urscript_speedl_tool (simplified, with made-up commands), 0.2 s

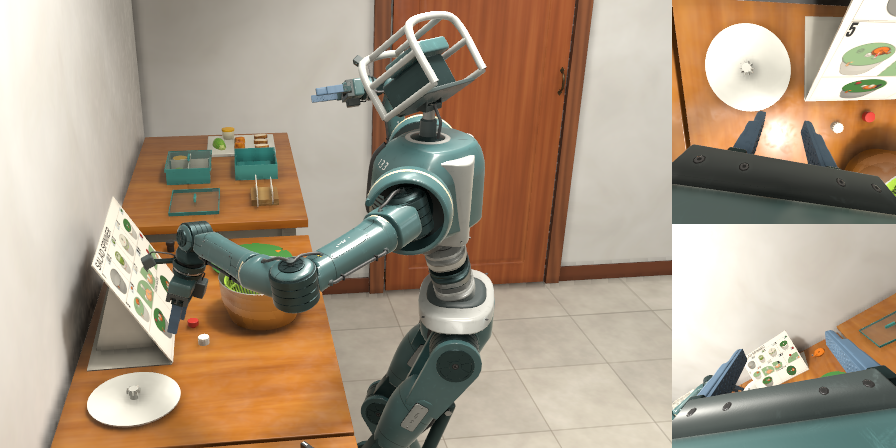R -50 522 2155, -98 10 -19, -14 39 91, 110. L -343 857 1492, -26 97 2, 9 0 100, 51. Base. Camera 1007, 0 39 92, 100 0 0

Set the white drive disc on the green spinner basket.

right: speedl(in_tool([0.000, 0.000, 0.000, 0.00, 0.00, 0.00]), a=5)
right: rq_move(0)
left: speedl(in_tool([0.081, -0.186, 0.098, 0.11, 0.19, -0.40]), a=5)
left: rq_move(137)
set_base([0.000, 0.000, 0.00])
